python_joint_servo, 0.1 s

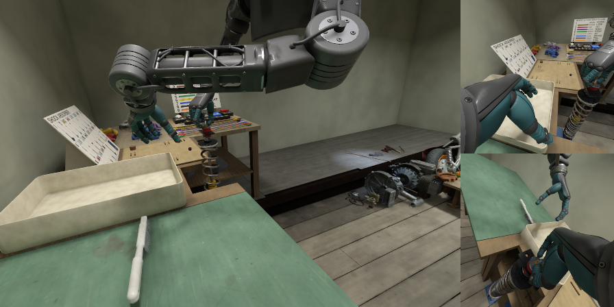R joints 15 37 -66 127 5 -68 41, 324 -17 1002, 1 0 -100, 82 57 0, 8, tips 17 30 107, 17 64 109, 6 43 75, -10 41 65. L joints 28 32 -35 84 84 -75 -29, 480 128 1032, -43 -25 -87, -51 86 0, 91, tips 15 6 124, 21 -99 125, 4 -100 125, -13 -99 121. Torso joints 570. Base. Camera 517 737 1182, -33 -88 -35, -93 37 -7
right.servo_j([0.267, 0.638, -1.156, 2.212, 0.083, -1.192, 0.712])
right.gripper.move(0.008)
right.move_thumb(0.017, 0.030, 0.107)
right.move_index(0.017, 0.064, 0.109)
right.move_middle(0.006, 0.043, 0.075)
right.move_ring(-0.010, 0.041, 0.065)
left.servo_j([0.484, 0.565, -0.610, 1.474, 1.471, -1.316, -0.504])
left.gripper.move(0.091)
left.move_thumb(0.015, 0.006, 0.124)
left.move_index(0.021, -0.099, 0.125)
left.move_middle(0.004, -0.100, 0.125)
left.move_ring(-0.013, -0.099, 0.121)
torso.move(0.570)
base.move(0.000, 0.000, 0.000)

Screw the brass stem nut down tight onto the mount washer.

right.servo_j([0.266, 0.638, -1.157, 2.210, 0.081, -1.191, 0.713])
right.gripper.move(0.000)
right.move_thumb(0.019, 0.043, 0.100)
right.move_index(0.021, 0.050, 0.100)
right.move_middle(0.006, 0.043, 0.072)
right.move_ring(-0.010, 0.041, 0.063)
left.move_index(0.021, -0.100, 0.125)
left.move_ring(-0.013, -0.099, 0.122)
